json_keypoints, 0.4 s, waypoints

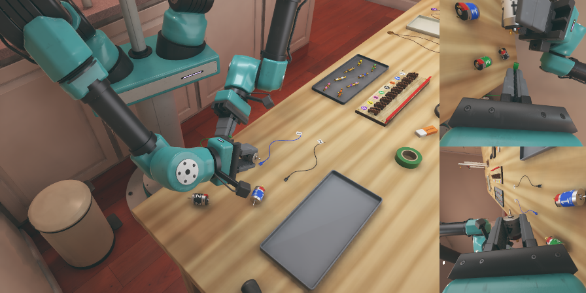R 658 41 876, -7 92 -39, 29 -36 -89, 27. L 553 34 866, 61 -69 -38, -14 -57 81, 3. Camera 1091 -230 1445, -63 29 -72, 48 88 -6
{"right": {"points": [665.6, -68.9, 923.1, 650.9, 49.5, 896.6, 664.5, 32.8, 855.2]}, "left": {"points": [479.9, 117.1, 911.7, 551.4, 27.4, 874.9, 554.7, 40.5, 856.4]}}

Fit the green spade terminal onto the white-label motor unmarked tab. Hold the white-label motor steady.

{"right": {"points": [672.3, -63.0, 911.5, 640.8, 51.1, 889.0, 646.5, 47.0, 869.6]}, "left": {"points": [479.1, 115.4, 898.0, 552.4, 21.5, 880.0, 553.7, 28.5, 860.8]}}
